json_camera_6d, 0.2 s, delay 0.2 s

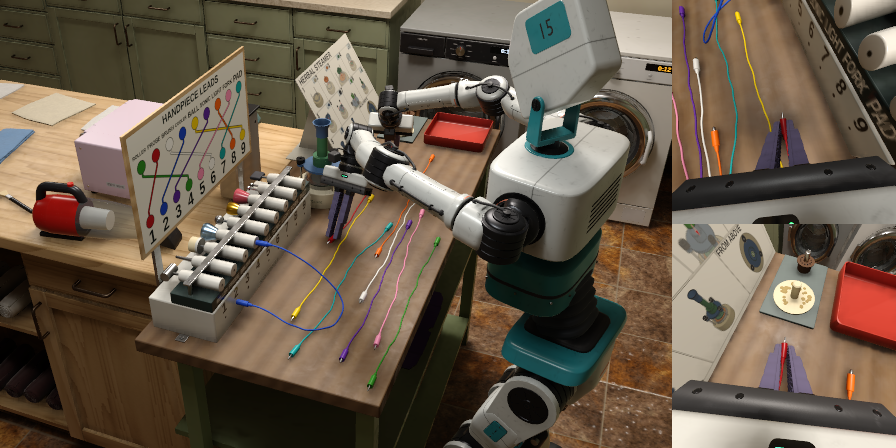R 178 -241 2374, 11 37 92, 98 9 -15, 11. L -6 24 1970, -25 96 12, -86 -28 43, 11. Base. Camera 1119, 0 -84 -55
{"right": {"position": [0.178, -0.241, 2.374], "rotation": [0.143, -0.923, 0.358, 0.984, 0.093, -0.154], "gripper": 0.011}, "left": {"position": [-0.006, 0.024, 1.970], "rotation": [-0.444, -0.007, -0.896, -0.860, -0.277, 0.429], "gripper": 0.011}, "base": [0.000, 0.000, 0.000]}

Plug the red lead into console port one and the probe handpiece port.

{"right": {"position": [0.168, -0.267, 2.308], "rotation": [0.117, -0.910, 0.398, 0.993, 0.104, -0.056], "gripper": 0.000}, "left": {"position": [-0.013, -0.018, 1.929], "rotation": [-0.532, -0.019, -0.847, -0.788, -0.354, 0.503], "gripper": 0.000}, "base": [0.000, 0.000, 0.000]}
